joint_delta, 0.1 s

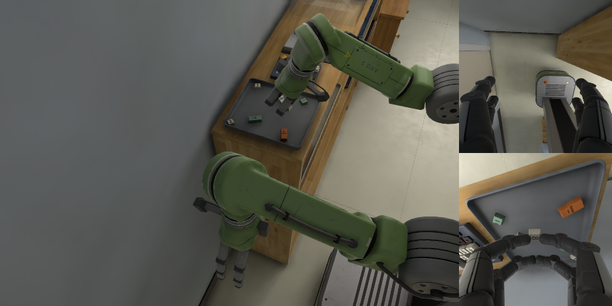R joints -11 -17 41 94 126 127 67, 489 -152 49, 30 -9 -95, 23 97 -1, 11, tips 18 -14 131, 18 14 131, -18 7 129, -18 -6 129. L joints 7 -32 72 73 118 150 -159, 419 242 63, 0 0 -100, 0 -100 0, 126, tips 18 74 147, 18 -74 147, -18 -74 147, -18 74 147. Torso joints 758. Base. Camera 284 452 749, 31 -48 -82, -90 -43 -9

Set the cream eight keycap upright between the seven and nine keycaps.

R536527494477439534602489t500504498i500494498m500498499r500502499 B500500500
